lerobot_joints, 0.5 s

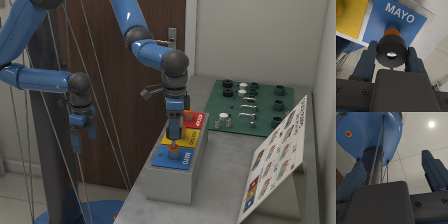R joints -1 -46 140 0 -93 1, 162 -215 92, 0 0 -100, 0 -100 0, 94. L joints -47 51 52 0 -104 70, 501 -244 226, -1 0 -100, 39 -92 0, 48. Torso joints 786. Base. Camera 896 -1370 925, -30 83 -47, 94 35 1
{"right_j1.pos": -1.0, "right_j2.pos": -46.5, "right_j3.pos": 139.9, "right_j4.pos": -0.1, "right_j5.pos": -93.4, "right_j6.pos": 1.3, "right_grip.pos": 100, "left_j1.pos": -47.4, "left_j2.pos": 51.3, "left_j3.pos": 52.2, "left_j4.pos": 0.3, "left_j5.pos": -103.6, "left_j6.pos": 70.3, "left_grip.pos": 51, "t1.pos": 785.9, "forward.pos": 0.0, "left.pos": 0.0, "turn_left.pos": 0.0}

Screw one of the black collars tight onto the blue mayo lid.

{"right_j1.pos": -1.2, "right_j2.pos": -46.5, "right_j3.pos": 139.9, "right_j4.pos": -0.2, "right_j5.pos": -93.4, "right_j6.pos": 1.5, "right_grip.pos": 100, "left_j1.pos": -47.4, "left_j2.pos": 50.4, "left_j3.pos": 45.2, "left_j4.pos": 0.2, "left_j5.pos": -95.6, "left_j6.pos": 70.6, "left_grip.pos": 41, "t1.pos": 785.9, "forward.pos": 0.0, "left.pos": 0.2, "turn_left.pos": 0.0}
